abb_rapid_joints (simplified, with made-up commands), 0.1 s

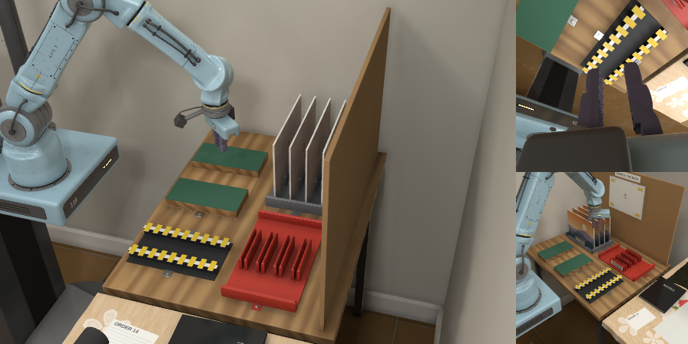R joints -10 30 3 103 -16 55 -50, 550 104 287, 0 0 -100, 76 -65 0, 20. Torso joints 581. Base. Camera 1089 -1114 1181, -27 75 -60, 95 31 -4
MoveAbsJ [-9.7,30.5,3.1,102.7,-16.5,54.8,-50.5], v10, fine, tool0;
g_MoveTo 19.6;
Set_torso [580.8];
Set_base [0.0,0.0,0.0];

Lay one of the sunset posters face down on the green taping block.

MoveAbsJ [-13.1,35.3,5.4,95.8,-19.3,57.4,-53.4], v400, fine, tool0;
